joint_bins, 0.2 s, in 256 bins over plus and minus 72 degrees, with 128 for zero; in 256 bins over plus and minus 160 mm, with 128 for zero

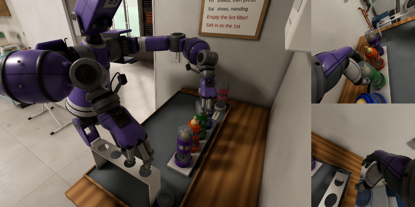R joints 144 65 -120 106 76 -65 54, 526 -317 1143, 0 1 -100, 98 -17 0, 64, tips 15 7 124, 24 86 125, 6 86 126, -10 40 66. L joints 112 39 -96 82 106 -51 -22, 573 94 1062, 0 -1 -100, -51 86 -1, 49, tips 15 -15 124, 24 -79 125, 6 -79 124, -10 -43 56. Torso joints 488. Base. Camera 733 -527 1477, -47 71 -53, 84 54 -2

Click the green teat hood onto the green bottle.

128 128 128 128 128 128 128 171 128 128 128 128 128 128 128 128 128 128 128 128 127 128 128 128 128 129 128 90 129 121 125 128 131 127 128 131 127 128 128 128 128 128 128 128
